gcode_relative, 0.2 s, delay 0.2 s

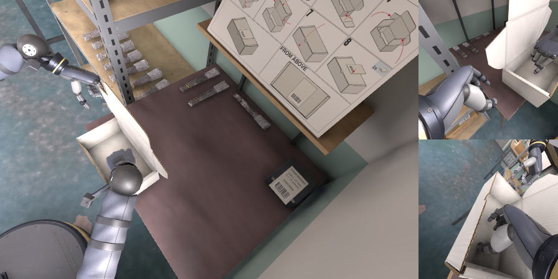R 586 -17 797, 10 0 -100, 3 100 0, 40, tips 16 9 124, 15 85 125, 6 43 74, -10 40 66, -21 39 59. L 623 229 858, -13 -47 -87, -93 37 -7, 23, tips 15 -20 125, 15 -73 126, 7 -44 74, -10 -40 66, -22 -39 60. Base. Camera 582 -327 1528, 37 30 -88, 79 -61 13

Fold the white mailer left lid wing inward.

T1 G91 G1 X0.0 Y0.0 Z0.0 A0.0 B0.0 C0.0 S39.5
T1 M100 (index) -1.0 -0.6 -0.3
T2 G91 G1 X-5.0 Y-13.9 Z26.2 A-0.5 B1.0 C3.5 S26.4
